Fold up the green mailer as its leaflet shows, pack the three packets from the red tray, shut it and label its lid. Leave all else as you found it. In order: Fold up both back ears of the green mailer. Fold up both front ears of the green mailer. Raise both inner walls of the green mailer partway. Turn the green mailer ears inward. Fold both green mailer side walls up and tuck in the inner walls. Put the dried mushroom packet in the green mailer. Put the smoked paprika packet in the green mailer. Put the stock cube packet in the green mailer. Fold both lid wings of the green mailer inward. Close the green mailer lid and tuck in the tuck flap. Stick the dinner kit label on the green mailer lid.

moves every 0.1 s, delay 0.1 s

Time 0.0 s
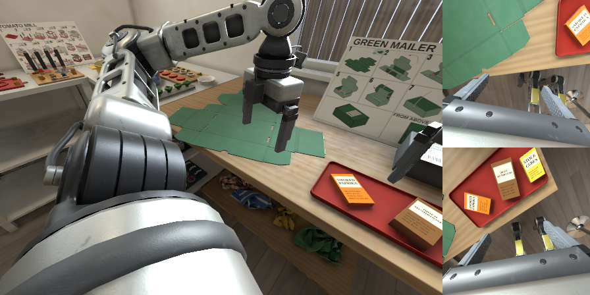C538 R571555279500600500545500411110e586509209 L520559329500600500545500411110e452523345 E563538

hold
R500498500 L500498500
R500493500e500493500 L500493500e500493500
R500486500e500486500 L500486500e500486500
R500480500e500481500 L500481500e500481500
R500476500e499478500 L500476500e501478500
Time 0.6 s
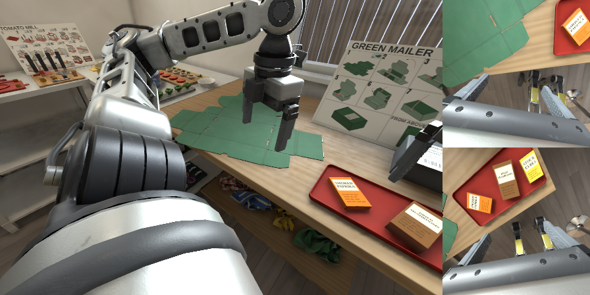C538 R571554279500600500545500411110e586509209 L520558329500600500545500411110e452523345 E563538

R500476500e499478500 L500476500e501478500
R500479500e500480500 L500479500e500480500
R500481500e500480500 L500481500e500480500
R500481500e500480500 L500481500e500480500
R500480500e500480500 L500480500e500480500
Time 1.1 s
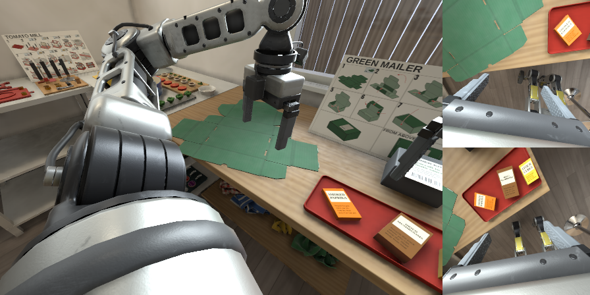C538 R571553279500600500545500411110e586509209 L520557329500600500545500411110e452523345 E563538

R500480500e500480500 L500480500e500480500
R500480500e500480500 L500480500e500480500
R500480500e500480500 L500480500e500480500
R500481500e500481500 L500480500e500480500
R500482500e500481500 L500481500e500481500
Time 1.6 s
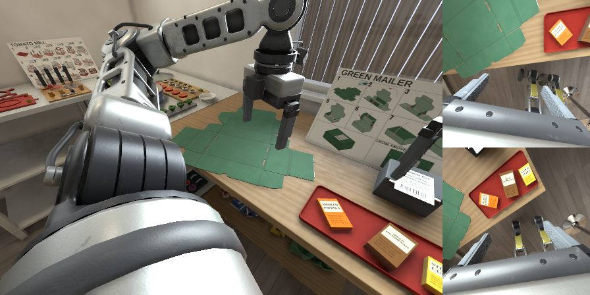C538 R571553279500600500545500411110e586508209 L520557329500600500545500411110e453522345 E563538

R500483500e500482500 L500483500e500482500
R500486500e501484500 L500487500e499484500
R500492500e502489500 L500492500e499489500
hold
hold
